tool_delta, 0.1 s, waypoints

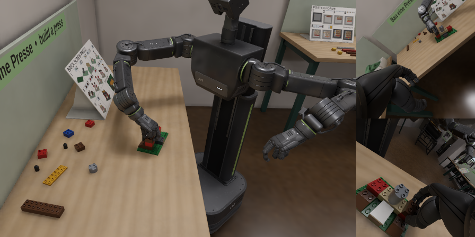R -67 673 841, 1 100 2, 97 0 -23, 30, tips 13 18 105, 20 60 106, 6 60 105, -8 36 47, -18 35 42. L 354 536 606, 0 100 0, 99 0 14, 40, tips 13 -13 104, 20 -65 105, 5 -65 105, -8 -34 55, -18 -33 50. Base. Camera 737, 4 56 83, 100 -8 0

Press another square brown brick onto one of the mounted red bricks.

R500500494500500500511t500494500i500506500m500507500r500499501l501499501 L501500500500500501499t499501500i499500500m500500500r500500500l500500499
